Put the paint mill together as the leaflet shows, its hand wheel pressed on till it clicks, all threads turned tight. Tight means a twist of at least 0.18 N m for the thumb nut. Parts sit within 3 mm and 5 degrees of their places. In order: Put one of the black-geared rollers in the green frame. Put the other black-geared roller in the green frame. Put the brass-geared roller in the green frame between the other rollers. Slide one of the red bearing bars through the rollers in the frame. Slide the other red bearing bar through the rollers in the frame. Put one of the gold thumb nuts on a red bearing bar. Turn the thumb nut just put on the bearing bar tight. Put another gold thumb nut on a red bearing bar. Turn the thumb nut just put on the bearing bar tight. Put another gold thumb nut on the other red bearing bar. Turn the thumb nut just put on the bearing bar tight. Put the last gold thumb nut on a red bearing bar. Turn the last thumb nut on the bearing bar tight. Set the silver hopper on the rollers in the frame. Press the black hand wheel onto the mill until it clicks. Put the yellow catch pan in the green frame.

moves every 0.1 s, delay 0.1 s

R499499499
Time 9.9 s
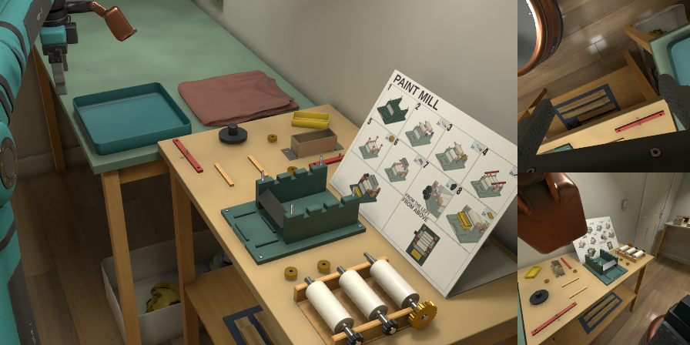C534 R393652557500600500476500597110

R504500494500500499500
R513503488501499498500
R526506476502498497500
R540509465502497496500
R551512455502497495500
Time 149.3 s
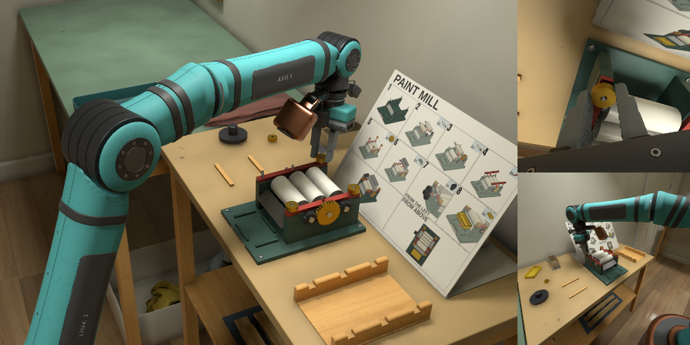C534 R533692545492599487585500447025

hold
hold
hold
R499498499500501500513
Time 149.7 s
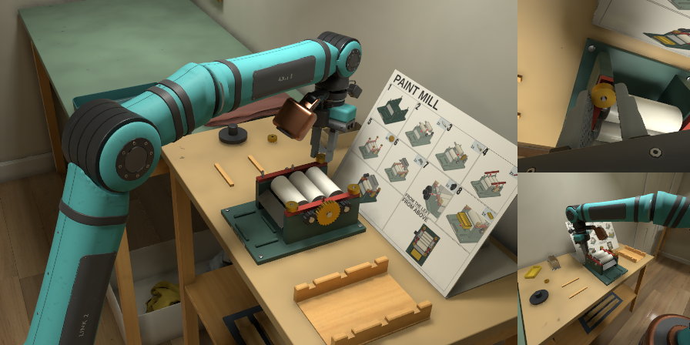C534 R533692545492599487584500446025

hold
hold
hold
R500496499
R500488499
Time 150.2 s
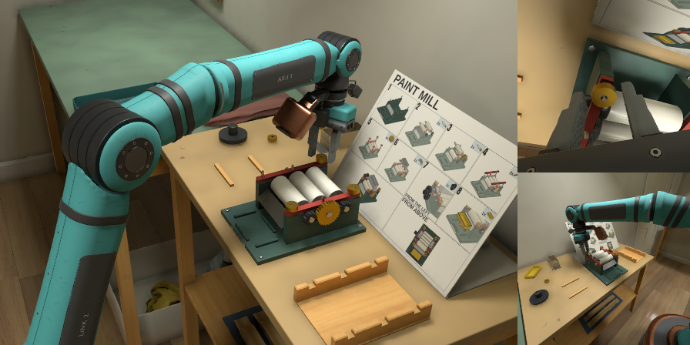C534 R533692546492599486584500446038

R499479500501496500500
R497471503503486499500
R494471509505474498503
R490478518507459497500
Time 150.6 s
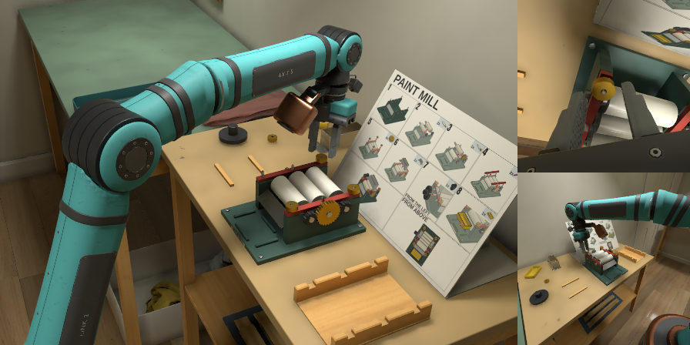C534 R532687546493599487587500451038

R486489527508448495500
R482500533509440494500
R480508538509437493500
R479513539508436492500
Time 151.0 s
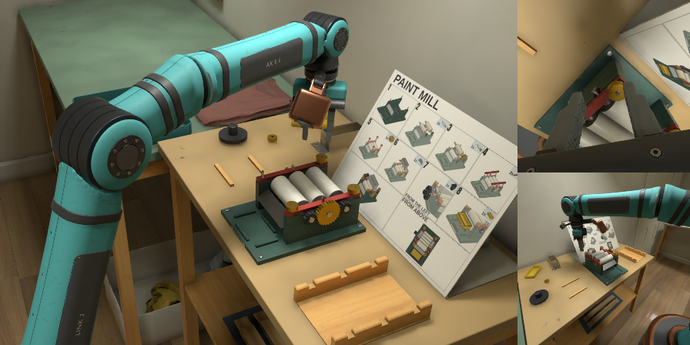C534 R529683553501600493600499493041

R478514540506435490500
R478515540505435489500
R477514541504435487503
R477515541503436486500
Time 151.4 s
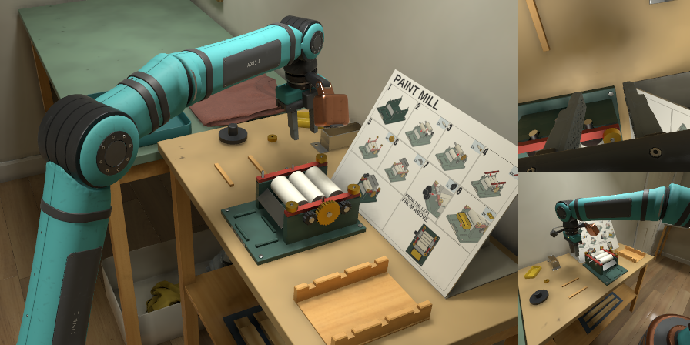C534 R523688565510599504582489557041

R477515541503436485500
R477515541502437483500
R477515541501437482500
R477515541500437480500
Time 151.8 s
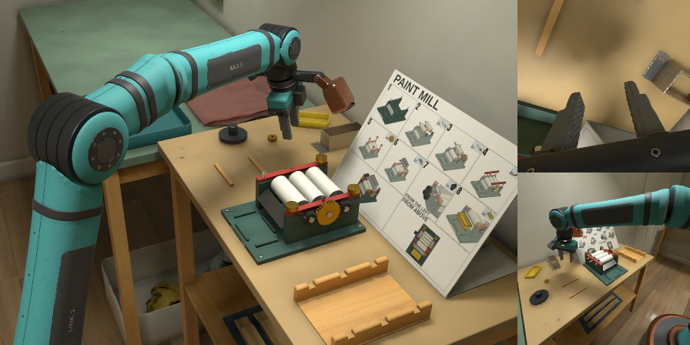C534 R516693577518597516527479594044

R477515541500438478500
R478515541500438477500
R479518541500440476503
R483523540500443477500
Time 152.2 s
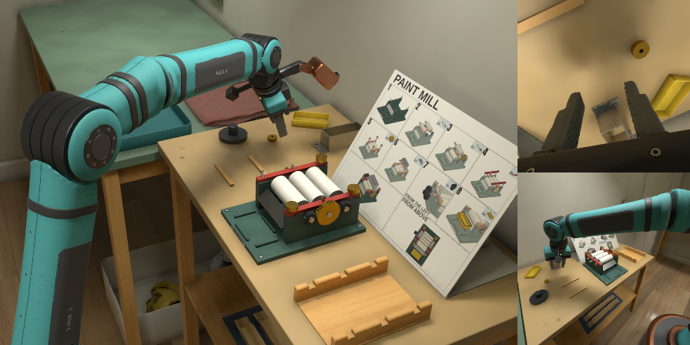C534 R509698592524592531452483586044

R488529538500451479500
R496531531500465485500
R502531524500479490494
R505528518
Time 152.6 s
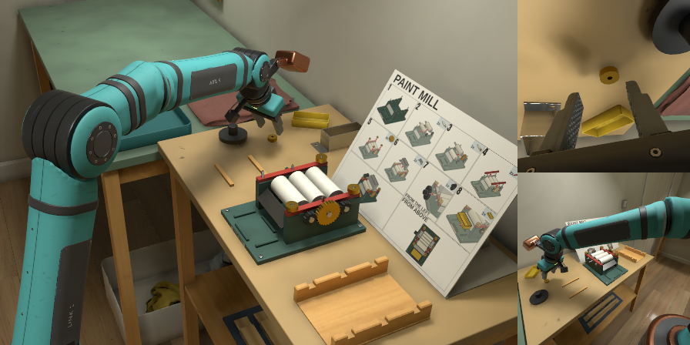C534 R506705602524588542417497555047

R505523513
hold
hold
R500501500
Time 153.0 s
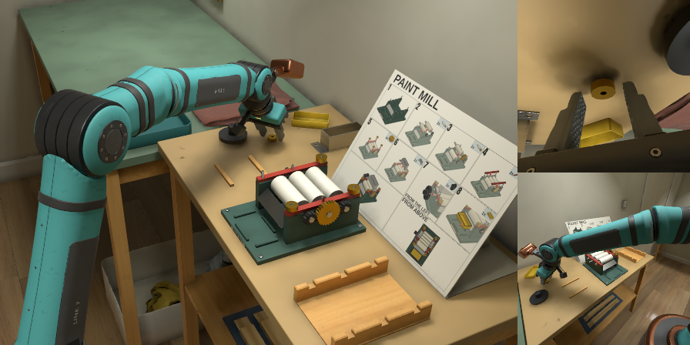C534 R507714607524587544412500548041

hold
hold
hold
hold
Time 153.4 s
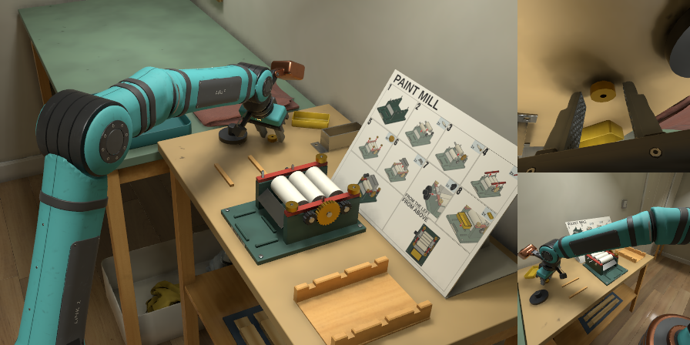C534 R507714607524587544412500548041

hold
hold
hold
R500498498
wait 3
R499498499500499500500
hold
R499498499500500500460
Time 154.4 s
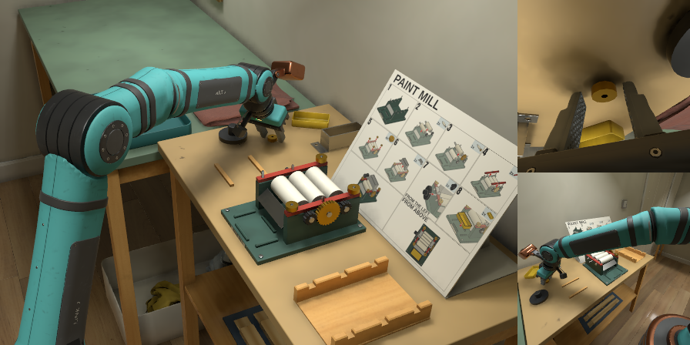C534 R507714607524587544412500548041

R499498499500500500500
hold
hold
R500497499
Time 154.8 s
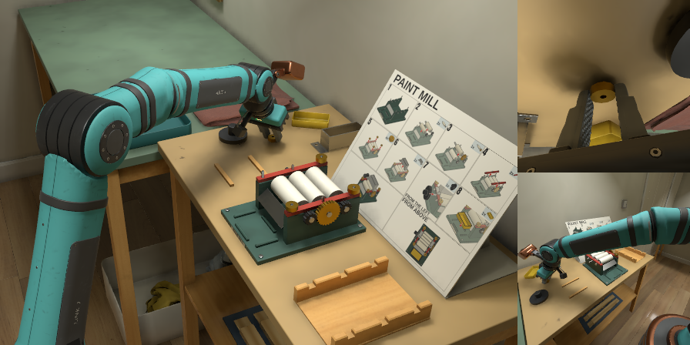C534 R507714607524587544412500547024

R500490498
R499480497
R498467486500501500500
R497458471501503500500
R496456453501504500500
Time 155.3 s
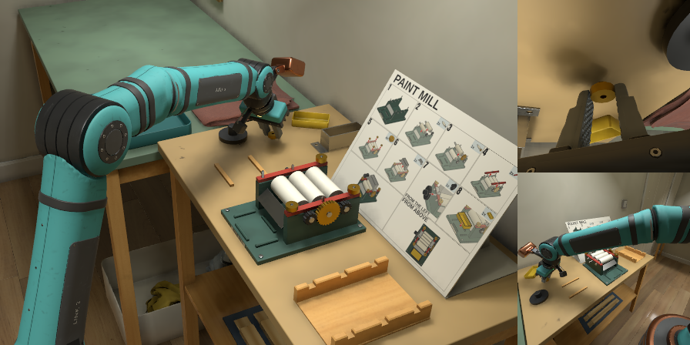C534 R507711606524587544412500548024

R494459438500505500500
R493463428500505500500
R492467424499505500500
R492469422499506500500
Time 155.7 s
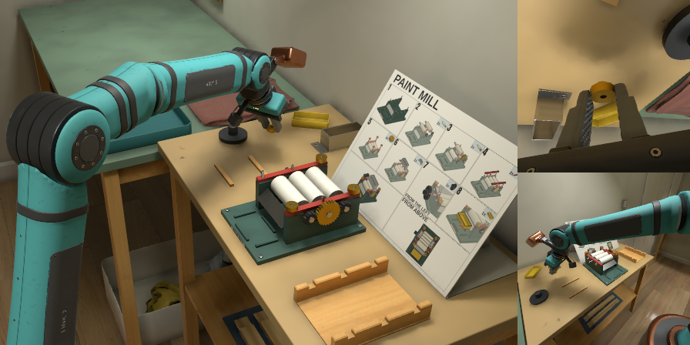C534 R506698591526586543414500551024

R493470421499506500500
R492470421500506500500
R492470421500505500500
R492469421500505500500
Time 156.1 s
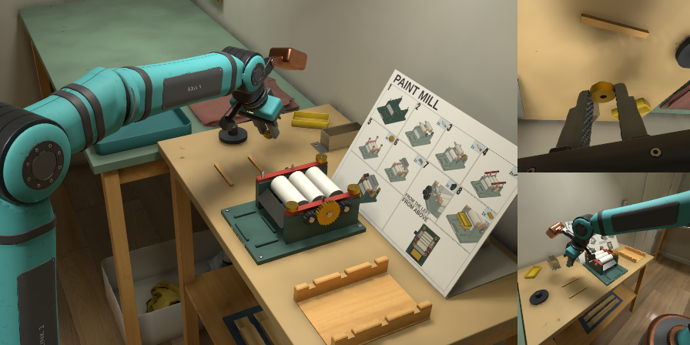C534 R504688565528586541418500557024

R493470421500505500500
R493479424499506500500
R493491429499506500500
R494506447
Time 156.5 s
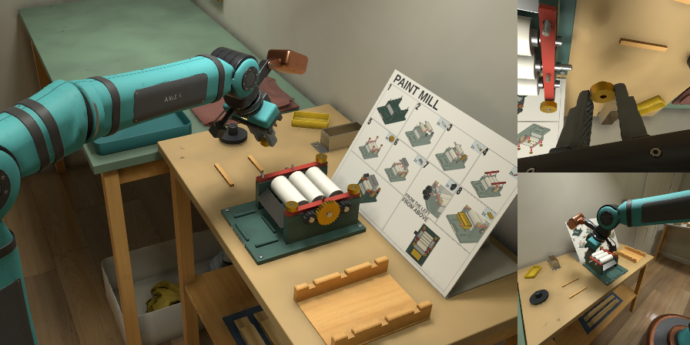C534 R502681544530586540420499561024

R496517466
R498518484
R499513493500501500500
hold
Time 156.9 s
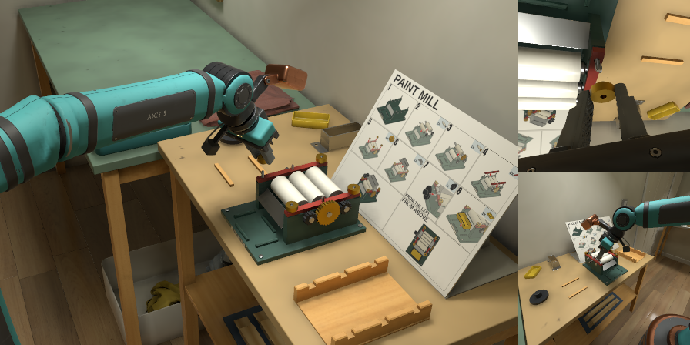C534 R501685531532587538423500564024

hold
R499499499
hold
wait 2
R499500499500500499500
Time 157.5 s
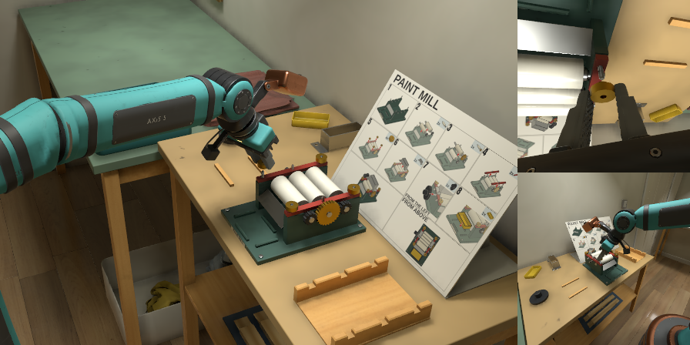C534 R501686531532587539423500564024

R499503499
R498507499
R499510499
R499508499
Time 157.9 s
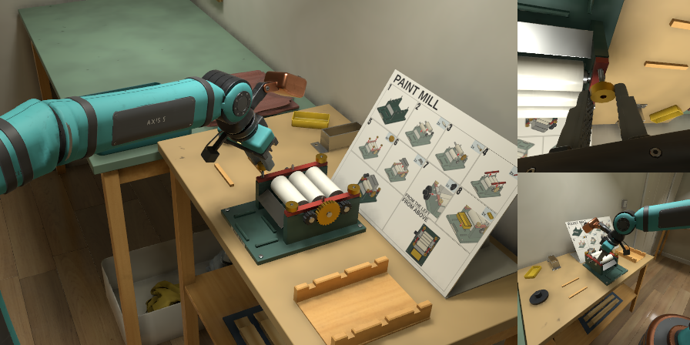C534 R501687531533586538423500564024

hold
hold
hold
hold
R499502499
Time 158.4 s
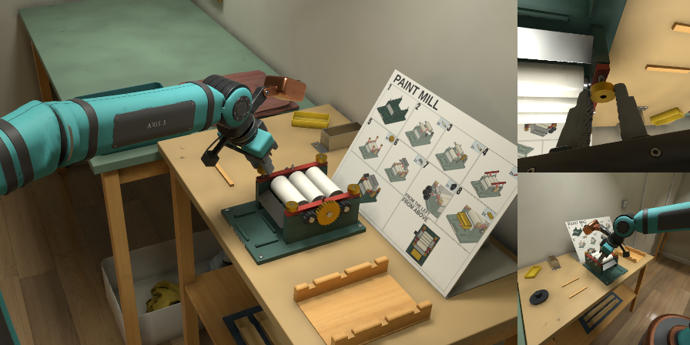C534 R501689531533586538423500564024

R499505499500500500516
hold
hold
hold
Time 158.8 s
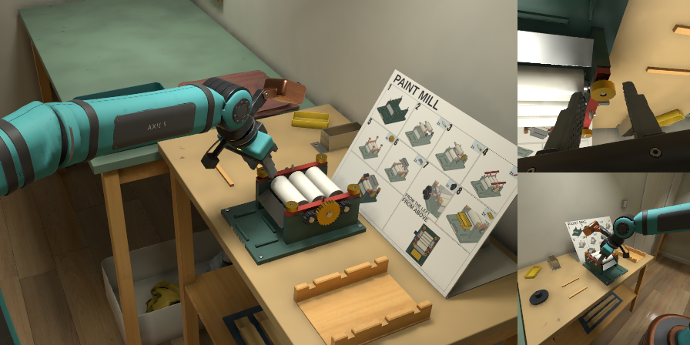C534 R501691531533586538423500564040

R499499500500498500505
R499500500497486501500
R499500500494472503500
R498500499492460504500
